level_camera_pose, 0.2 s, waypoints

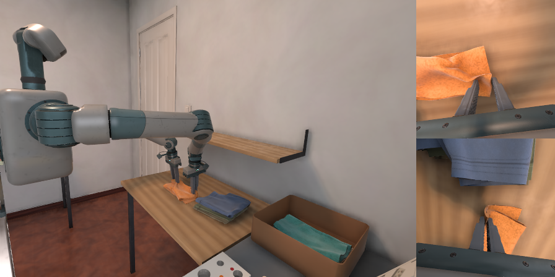R -58 526 1105, 0 99 16, -77 10 -63, 7. L -191 530 1268, 12 99 10, -62 0 78, 34. Base. Camera 564, 1 19 98, 100 -4 0
R485631526500599516423510437007 L452632567512599510438500578034 B500500500

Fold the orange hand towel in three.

R485631526500599516423511437006 L452630567513599510443499582034
